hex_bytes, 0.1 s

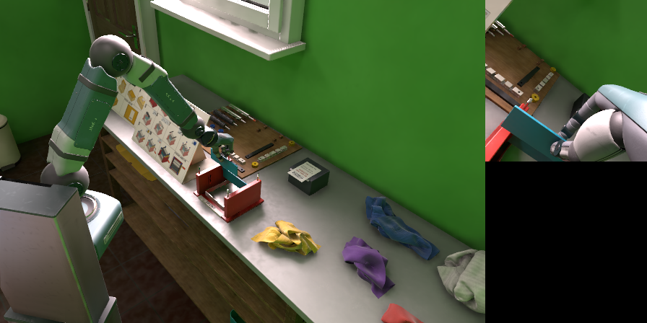R -50 845 1165, 4 99 11, 80 -10 60, 0, tips 15 40 124, 16 53 125, 7 45 65. Base. Camera 1890, 1 59 80, 100 -2 0

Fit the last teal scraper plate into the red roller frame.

7D87D282A8007FE80EFFF800800800800800800800800800800800800
